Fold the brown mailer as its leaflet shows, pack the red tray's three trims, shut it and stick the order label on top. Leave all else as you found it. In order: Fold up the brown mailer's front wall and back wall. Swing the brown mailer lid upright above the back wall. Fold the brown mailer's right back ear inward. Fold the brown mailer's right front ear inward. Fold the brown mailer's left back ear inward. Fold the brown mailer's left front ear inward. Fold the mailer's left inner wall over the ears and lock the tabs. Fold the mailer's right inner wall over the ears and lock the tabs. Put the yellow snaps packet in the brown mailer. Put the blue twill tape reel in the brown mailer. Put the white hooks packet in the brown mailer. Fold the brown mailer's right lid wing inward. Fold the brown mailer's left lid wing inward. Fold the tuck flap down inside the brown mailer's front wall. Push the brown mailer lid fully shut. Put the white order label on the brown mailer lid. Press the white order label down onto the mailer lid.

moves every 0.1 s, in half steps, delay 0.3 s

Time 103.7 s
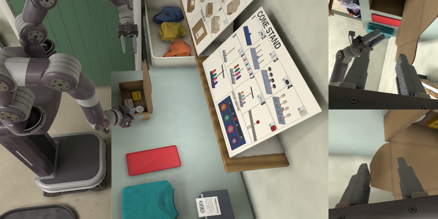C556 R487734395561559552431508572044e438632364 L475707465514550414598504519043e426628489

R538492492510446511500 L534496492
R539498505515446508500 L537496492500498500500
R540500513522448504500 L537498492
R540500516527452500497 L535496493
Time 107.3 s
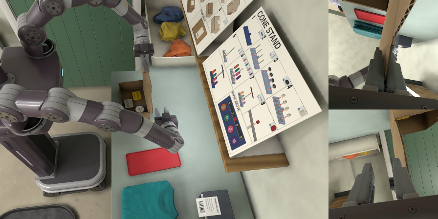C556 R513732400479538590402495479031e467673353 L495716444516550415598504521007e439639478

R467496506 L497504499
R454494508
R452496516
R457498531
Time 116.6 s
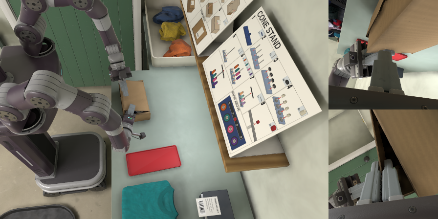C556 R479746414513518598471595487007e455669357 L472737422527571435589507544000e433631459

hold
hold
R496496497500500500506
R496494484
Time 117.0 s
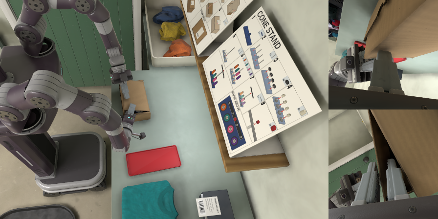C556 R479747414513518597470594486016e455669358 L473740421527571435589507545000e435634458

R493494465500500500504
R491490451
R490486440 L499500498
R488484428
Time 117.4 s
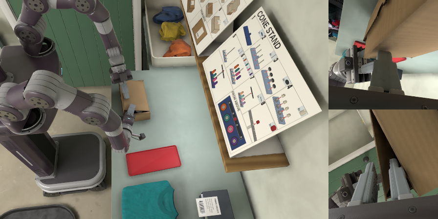C556 R478746412513519597470594486022e455668356 L473740421527571435589507545000e435634458

R490484420500500500500 L497504499
R511482416496510500500 L495526498
R536478416491522500500 L495550498
R546478418489528501500 L496546500
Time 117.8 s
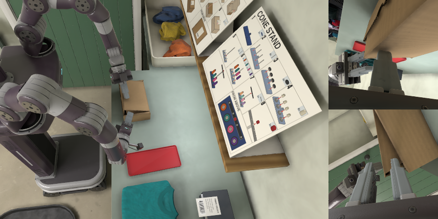C556 R477744399514518597470594486026e454666345 L473740421527571435589507545000e435634458

R549476416489528501500 L496534502
R547478417490528503500 L496518502
R546480418490528503500
R547486417487530502500
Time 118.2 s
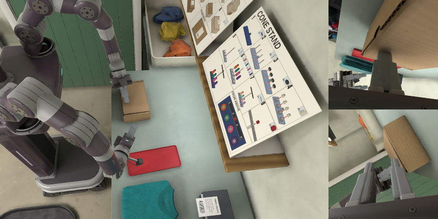C556 R485739378530524592467593486026e450660334 L472749420527571435589507545000e437641458

R549490416487530502500
R547494417489528501500
R547500415489528501500
R548502415489530501500
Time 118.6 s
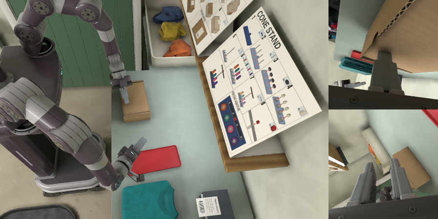C556 R496736359548532582463592486026e446654326 L472751420528570435589507545000e438643458

R547500417489530501500
R547500417487530500500
R547502417487530502500
R547502417489528501500
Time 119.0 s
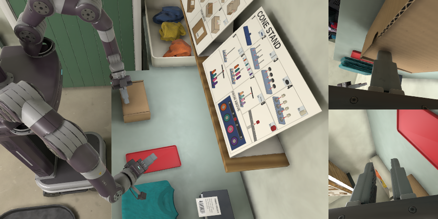C556 R507736340564539567459590487026e443653321 L472751420528570435589507545000e438643458

R549502416489530501500
R553504419487530502500
R556508422487530502500
R558512425487530502500
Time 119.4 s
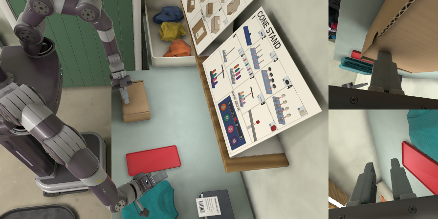C556 R518737322576544549455589489026e443654318 L472751421528570435589507545000e438643458

R562514428487530502500
R564516431487532500500
R560516438488530499500
R536508461493518499500
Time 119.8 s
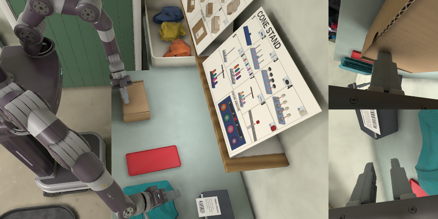C556 R531740304583549527452587491026e446659317 L472750421528571435589507545000e438643458

R511500490
hold
R499498503500502500500
R499498503
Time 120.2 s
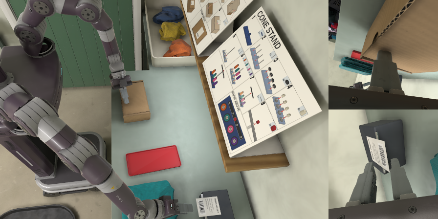C556 R542743293586550511451587494026e449668317 L472751421527571435589507545000e438643458

R502500504 L498496501501500502500
R516514510 L504476503498492510500
R531528513 L510456506495484521500
R536528513 L514462509494476528500
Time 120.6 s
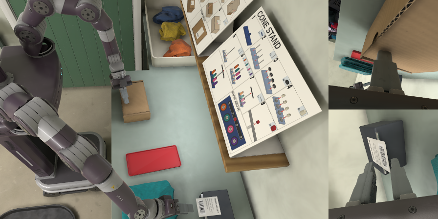C556 R542743293586550510450587494026e450668318 L472750421527571435589507545000e438643458

R533520512 L515480508493472535500
R531508509 L516490510492470538500
R526502507500502500497 L518494509491470536500
R513498504500502500497 L516494510490470537500
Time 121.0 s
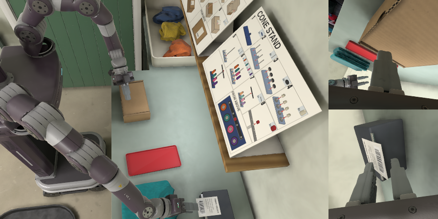C556 R549749296586550510450586494026e452676319 L474744422524573436579524557000e438637458

R503494501499500498476 L516492510490470537500
R498490501 L516492510492468538500
R496490502 L516494510492468538500
R491488500 L517494507491470536500
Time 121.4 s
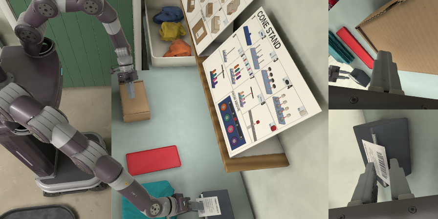C556 R554750297586550510450586495008e454682321 L479743424518574435554548569000e441636460

R487476502 L518492509491470536500
R483460502 L516492510491470536500
R474450502 L516494510492468538500
R467438501 L516494510491468536500
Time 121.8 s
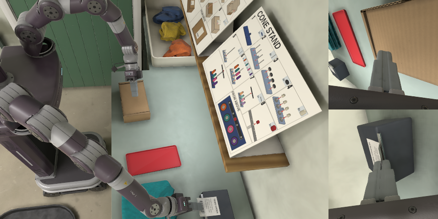C556 R554747296586550510451587495000e454680321 L483741425512574434520563575000e444637461

R466432499 L514494511491472534500
R478454500 L508496507495482521500
hold
R496498502 L500498500
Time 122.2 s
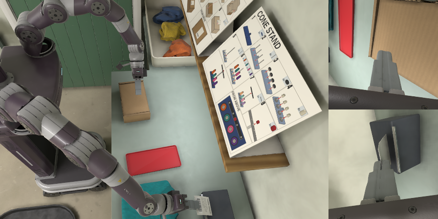C556 R548736296586550509451587494000e452666320 L487740427507572431484569571000e446639463

hold
hold
hold
R497494504 L497498504
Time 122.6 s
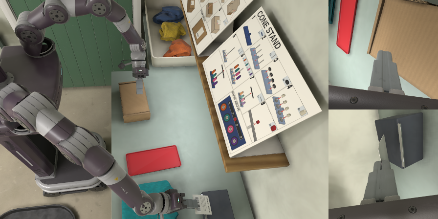C556 R547732296586550510450587494000e451660320 L488740428507572431476569569000e447640464

hold
R499496503
hold
hold
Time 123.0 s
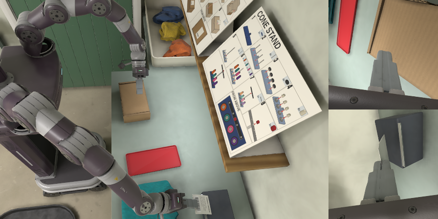C556 R547732296586550510450587494000e451659320 L488740428507572430476569569000e447640464

hold
R474498541
R452498581500498500500
R446496595e479458547
R447498594500496500500e475466549
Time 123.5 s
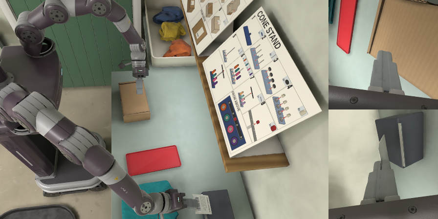C556 R547732296586550510450587494000e451659320 L488740428507572430476569569000e447640464

R446500595
R446500593501496502500
R446500593
R446500593
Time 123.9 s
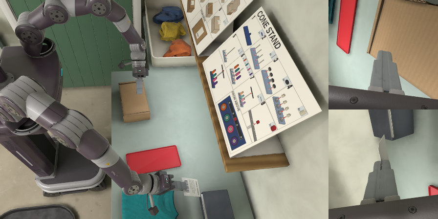C556 R536732314586550510451587493000e446650330 L488740428507572430476569569000e447640464

R446498595502496499500
R447498594
R447500594500496500500
R446500593500496500500
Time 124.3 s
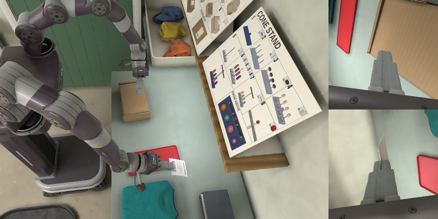C556 R524732334586550511450586493000e441643341 L488740428507572430476569569000e447640464

R445500594500496500500
R446500595
R446498593502496499500
R446500593 L498498501
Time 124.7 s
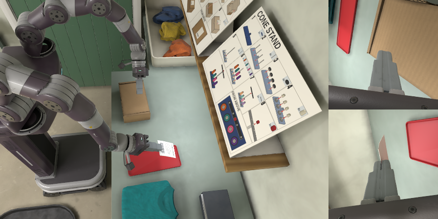C556 R513732352585550513450586492000e436639352 L488740428507572430476569569000e447640464

R446500593502496499500
R446500593e488492565 Le500502500
R446500593500496500500e486494568
R446500593e479496569 Le500504500
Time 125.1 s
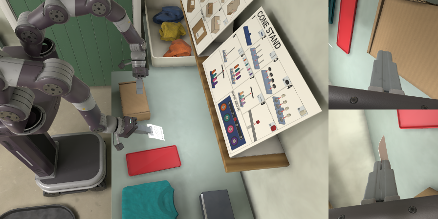C556 R499732374585550514451587491000e431637364 L488740428507572430476569569000e447640464

R449500594502496499500
R450502595
R457502596501496502500
R463508598501496502500
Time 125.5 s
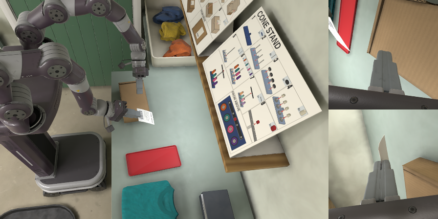C556 R489732392585550516451587490000e426635380 L488740428507572430476569569000e446641464

R469512597
R474518585500496500500
R484530551
R491540518 L497502499
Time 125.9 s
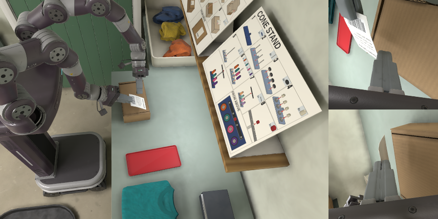C556 R478733415585550518451587489000e419637395 L488740428507572430476569569000e446641464

R490544498504498498500 L496520500
R488542495504500494500 L496536502
R488536495503500492500 L495540503
R487530496503498492500 L495538503
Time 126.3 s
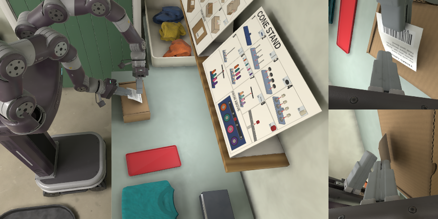C556 R474740427585550518451587488000e416644404 L488740429507571430476569569000e446641464

R492516497502498495500 L496528502500500500500
R496502497499500498512 L497520499
R497494499 L499512498
R497494499500500500500
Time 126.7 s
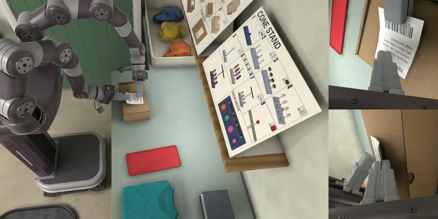C556 R472749426587545520456589490000e415654407 L487749429507571430476569568000e448648465

R502494499
hold
hold
hold
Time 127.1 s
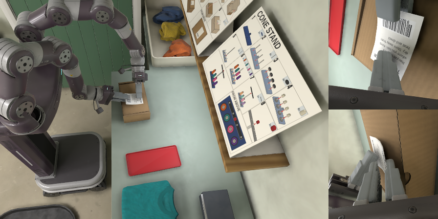C556 R471749426588544520457590490012e415655408 L487751429507571430477570568000e449650466

hold
hold
R503500496
R503502496
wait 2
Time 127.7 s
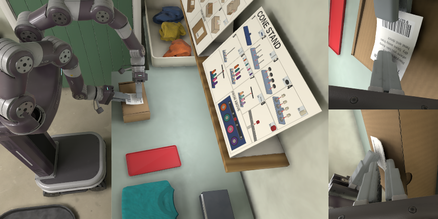C556 R471748426588544520457590490012e415654408 L487751429507571430477570568000e449650466

hold
R498496496500500500504
R486488487499498507500
R476480472499496516519
R488472450501494524500e508432442 Le499504498
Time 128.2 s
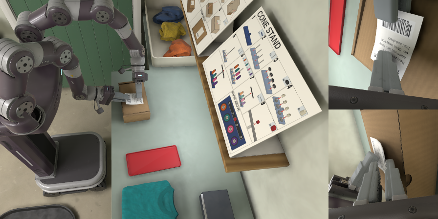C556 R472749426588544520457590490012e416655407 L487751429507571430477570568000e449650466

R506464432501490529520 L496506497
R517464419501490529500 L496492497
R523468418501492529521 L494476496
R524468420503492528500 L471476492
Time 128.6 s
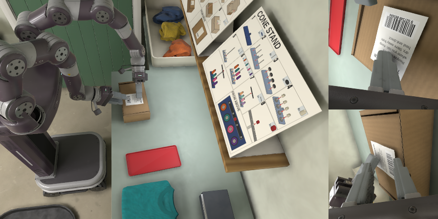C556 R468745422583551522450586489033e416645401 L487751429507571429477570568000e449650466

R523466418503492528520 L448486491
R523466418501492529500 L461502493
R523470423500494527500 L487516497
R517484451499496516500 L500524500
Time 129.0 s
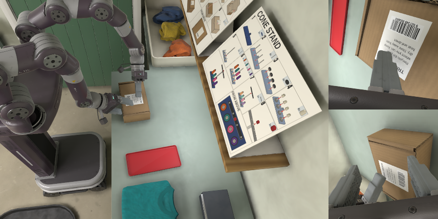C556 R473738405568568528433573485074e423629380 L486748429507571430476569568000e447646465

L500524500
R500498500 L496512502
R498498501500502500500 L496506502
L496490502
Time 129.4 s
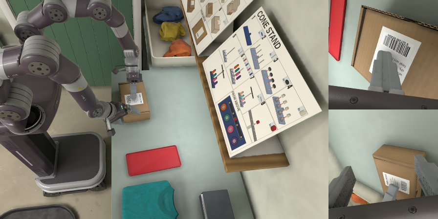C556 R478732388550580533420558482094e427620366 L480750428506571430476569568000e447647465

L493474499
L470474495
L448488491
L462504492
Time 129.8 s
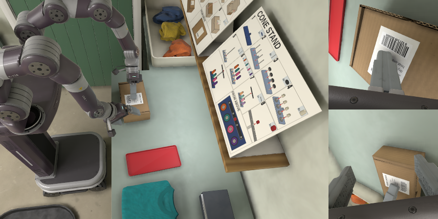C556 R478732388550580533420557482094e427620366 L480751428507571430477569568000e447647465

L487516497
L497524499
L498524501
L498512501
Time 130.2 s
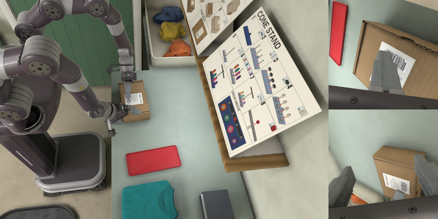C556 R478731388550580533420557482094e427620366 L473748426507571430476569568000e445642464

L499500503502500499510
L497470513504500500508
L492440529508498498527
L486442556512500492500
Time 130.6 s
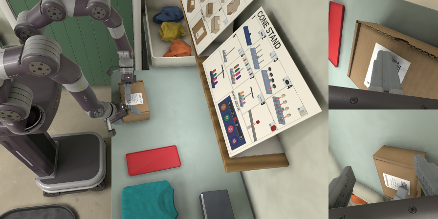C556 R479732388550580532420557482094e427620366 L473751426507571430477570568000e446645464

L480462580516500487540
L479472591520500487522
L481474595522500486525
L480474593520500487500
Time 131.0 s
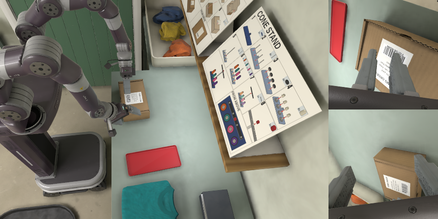C556 R479732388550580533420557482094e427620366 L472742433509574434479566572028e441635467

L480474593520500487521
L480476593522500486500
L481478586520500487500
L487484554512500494500
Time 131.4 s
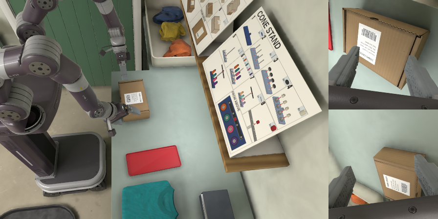C556 R479732388550580533420557482094e427620366 L467736453518582446485557581073e432625476

L496494518505500497500
hold
L499498498
hold
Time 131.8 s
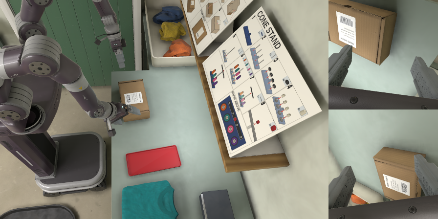C556 R478732388550580533420557482094e427620366 L463732470525587457489547587094e424619482

hold
R496498500
R496498500 L498498496
hold
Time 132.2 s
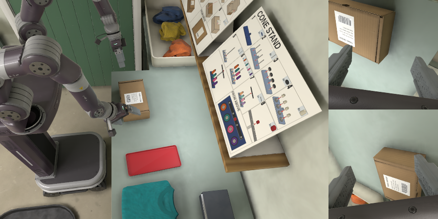C556 R479732388550580532420557482094e427620366 L463732471525587457489546588094e424618482

hold
hold
hold
hold
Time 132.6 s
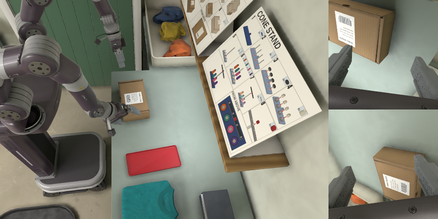C556 R478732388550580532420557482094e426620366 L463732470525587457489546588094e424618482

hold
hold
hold
hold
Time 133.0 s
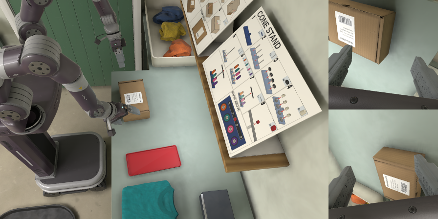C556 R478732388550580532420557482094e426620366 L463732470525587457489546588094e424618482

hold
hold
hold
hold
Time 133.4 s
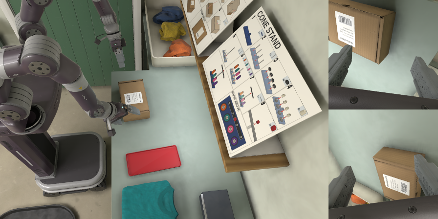C556 R478732388550580532420557482094e426620366 L463732470525587457489546588094e424618482

done
